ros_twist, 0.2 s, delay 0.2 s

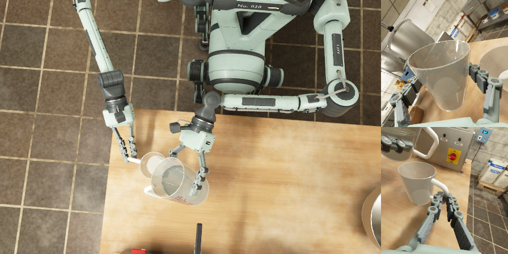R 617 -369 62, 89 24 -38, 26 -97 -1, 11. L 683 -203 169, 94 -29 -17, -34 -70 -63, 100. Camera 624 -177 969, -12 -1 -99, -8 100 0

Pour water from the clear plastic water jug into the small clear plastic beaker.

right_twist: {linear: {x: 0.000, y: 0.000, z: 0.000}, angular: {x: 0.00, y: 0.00, z: 0.00}}
right_gripper: {position: 0.000}
left_twist: {linear: {x: 0.000, y: -0.002, z: 0.000}, angular: {x: 0.04, y: -0.03, z: -0.01}}
left_gripper: {position: 0.091}
